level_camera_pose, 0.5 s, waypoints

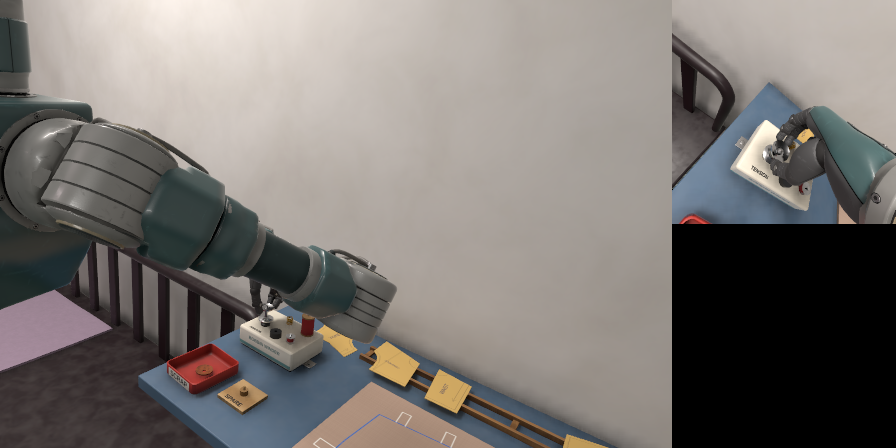R -104 491 924, 1 100 2, 54 -2 84, 29, tips 15 25 124, 24 69 125, 6 69 125, -10 41 61, -21 40 55. Base. Camera 1471, 3 29 96, 99 -11 0
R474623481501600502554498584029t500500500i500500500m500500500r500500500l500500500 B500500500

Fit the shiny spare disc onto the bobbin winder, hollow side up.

R474627481501600502554498584014t500504499i500498499m500499500
